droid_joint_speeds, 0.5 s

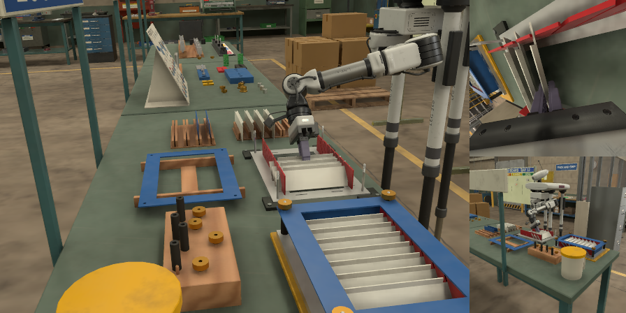R joints -85 103 103 100 113 85 -18, 653 440 40, -1 58 -82, 1 -82 -58, 6. Torso joints 687. Base. Camera 960 1506 488, -10 -93 -36, -99 12 -3

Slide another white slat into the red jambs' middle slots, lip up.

[0.00, 0.06, -0.06, 0.06, -0.06, 0.06, -0.02, 0.81, 0.000, 0.000, 0.000, 0.000]
